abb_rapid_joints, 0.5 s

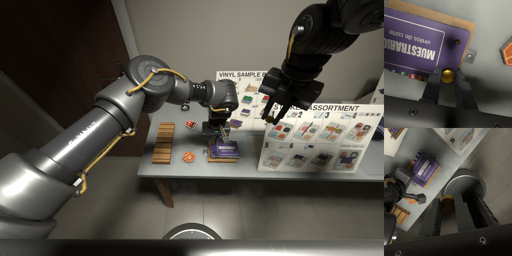R joints 138 32 -114 127 -69 34 -138, 410 -219 327, 0 0 -100, -64 -77 0, 21. L joints 95 -21 -121 62 -63 19 -3, 517 -98 52, 0 0 -100, -2 100 0, 21. Torso joints 776. Base. Head 0 50. Camera 127 0 618, 64 0 -77, 0 -100 0
T_ROB_R: MoveAbsJ [138.3,32.5,-114.1,126.9,-68.6,34.1,-137.9], vmax, fine, tool0;
T_ROB_R: g_MoveTo 21.0;
T_ROB_L: MoveAbsJ [94.7,-20.8,-120.6,61.6,-63.0,18.8,-3.1], vmax, fine, tool0;
T_ROB_L: g_MoveTo 20.9;
Set_torso [776.3];
Set_base [0.0,0.0,0.0];
Set_head [0.1,50.0];

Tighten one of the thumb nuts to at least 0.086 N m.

T_ROB_R: MoveAbsJ [138.3,32.5,-114.1,126.8,-68.6,34.2,-137.9], vmax, fine, tool0;
T_ROB_R: g_MoveTo 0.0;
T_ROB_L: MoveAbsJ [95.2,-20.9,-121.5,62.1,-61.9,19.5,-65.1], vmax, fine, tool0;
T_ROB_L: g_MoveTo 0.0;
